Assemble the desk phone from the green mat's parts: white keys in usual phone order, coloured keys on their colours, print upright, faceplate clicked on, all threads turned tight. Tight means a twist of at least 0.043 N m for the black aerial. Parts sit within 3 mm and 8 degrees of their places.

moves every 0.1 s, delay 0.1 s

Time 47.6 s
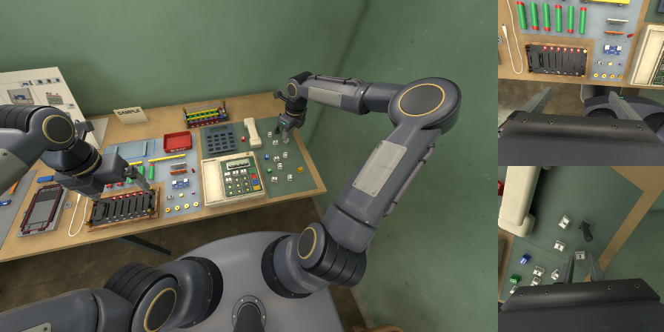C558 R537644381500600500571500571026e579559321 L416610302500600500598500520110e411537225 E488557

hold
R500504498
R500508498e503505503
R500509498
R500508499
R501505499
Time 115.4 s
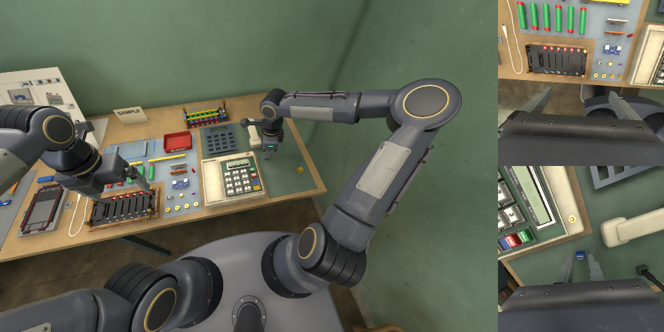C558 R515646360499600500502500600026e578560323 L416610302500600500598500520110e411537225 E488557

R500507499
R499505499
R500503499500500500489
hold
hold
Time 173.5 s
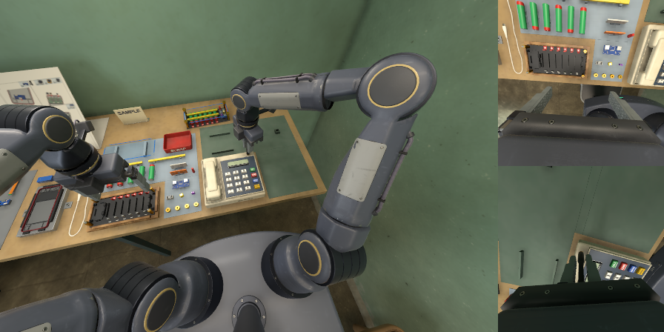C558 R496635358501600501571500430018e558548319 L416610302500600500598500520110e412537225 E488557

R500500499500441500500e510511509
R500500499500443500500
R501499499500442500500
R500499499500441500500e509512510
R500500499500442500500
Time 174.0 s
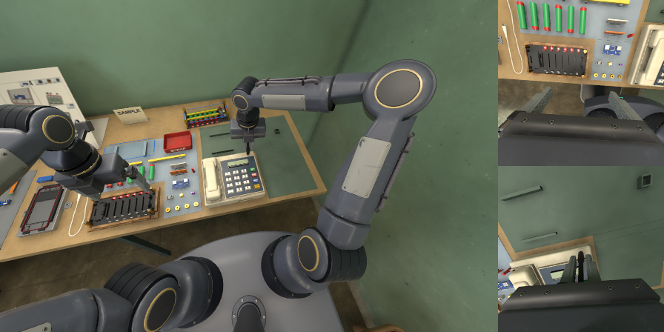C558 R496635358500600501596500528018e563553324 L416610302500600500598500520110e412537225 E488557

R501500500500442500500
R501500499500442500500e508514510
R500499499500441500500
R500499499500442500500e507516511
R500499499500443500500
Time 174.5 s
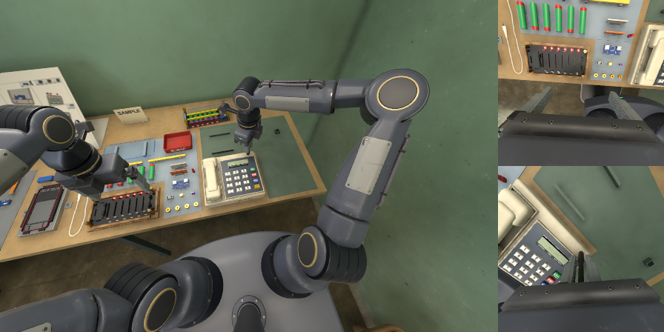C558 R496635358499600500523500597018e567560329 L416610302500600500598500520110e411537225 E488557

R501500499500442500500
R501500499500442500500e506517510
R500500499501441500500
R500500500501442500500e505518510
R500499499500443500500
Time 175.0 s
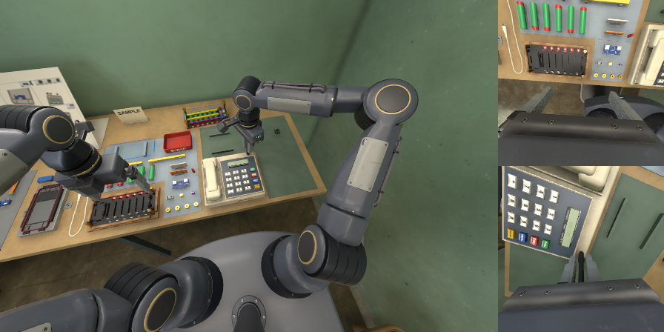C558 R496635358499600500427500568018e570569333 L416610302500600500598500520110e411537225 E488557

R501499499500441500500
R500499499500441500500e503518509
R501500499500444500500
R500500500500455500500
R500499499500470500500
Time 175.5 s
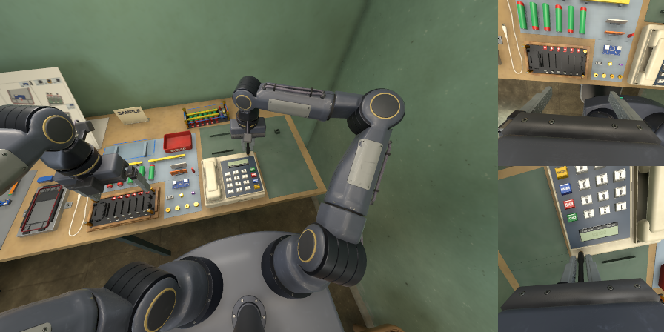C558 R496635358500600499404500473018e572577337 L416610302500600500598500520110e411537225 E488557

R500499499500485500500
R501500499500495500500
hold
hold
R500499499500501500490
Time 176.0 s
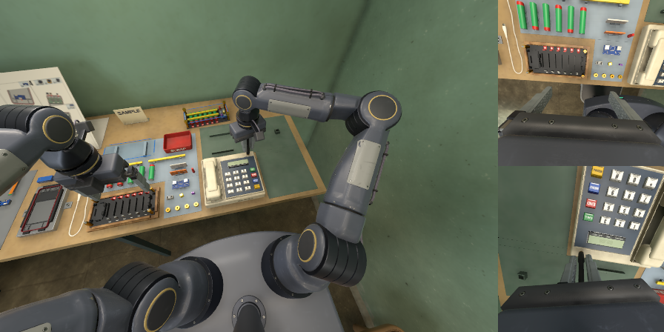C558 R496635358500600499411500454018e572577338 L416610302500600500598500520110e411537225 E488557

hold
hold
hold
hold
hold
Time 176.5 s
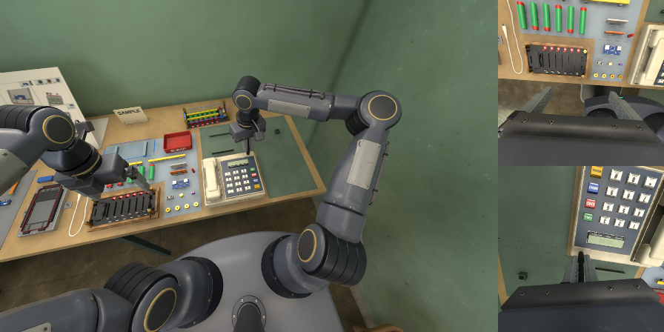C558 R496635358500600499411500455011e571577338 L416610302500600500598500520110e412537225 E488557

R500499499500504500500
R500499499500523500500e500497499
R500499499501544500500
R500499499501556500500e499486493
R500499499500558500500
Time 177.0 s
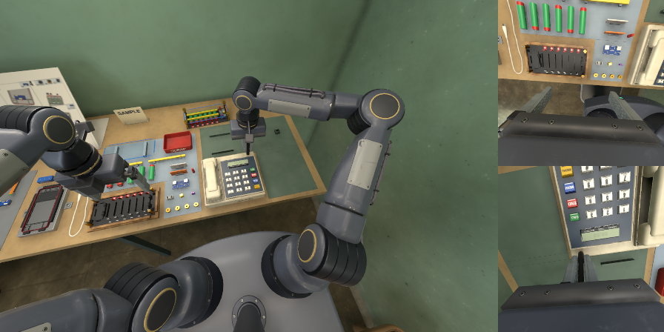C558 R496635358500600500400500506011e571574336 L416610302500600500598500520110e412537225 E488557

R500499499500559500500
R500499499500559500500e496484492
R501499499500558500500
R501499499500558500500
R501499499500559500500e494485491
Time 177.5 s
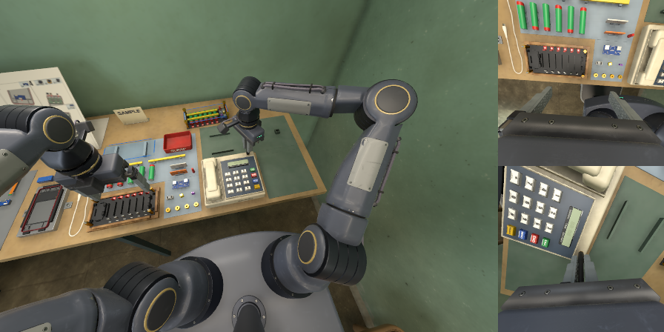C558 R496635358499600500457500590011e569565331 L416610302500600500598500520110e412537225 E488557

R500499499500558500500
R500499499500558500500
R501499499500557500500e492486492
R501499499500557500500
R501499499500558500500
